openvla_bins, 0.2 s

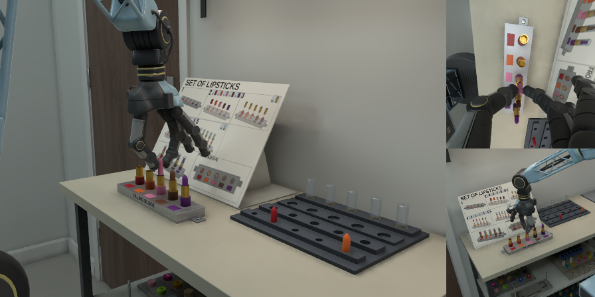R -142 24 972, 6 97 25, 75 -21 62, 8, tips 0 -17 176, 30 105 171, 0 14 179, -30 106 171. Camera 327, 0 -98 -21

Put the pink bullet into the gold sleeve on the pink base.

128 132 129 128 128 128 0 128 128 128 128 128 128 128 128 128 128 128 128
